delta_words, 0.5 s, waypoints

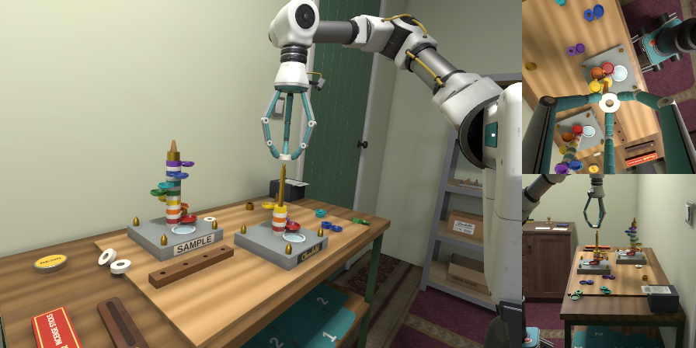R 62 64 626, 0 100 -1, -8 -1 -100, 29, tips 0 -20 199, 18 11 199, -19 11 199. Base. Camera 310, 1 18 98, 100 -7 0

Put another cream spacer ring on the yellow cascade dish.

R left 1 down 52 away 9 tipaway 0 close 14t500509498i487492495m513494496 B500500500
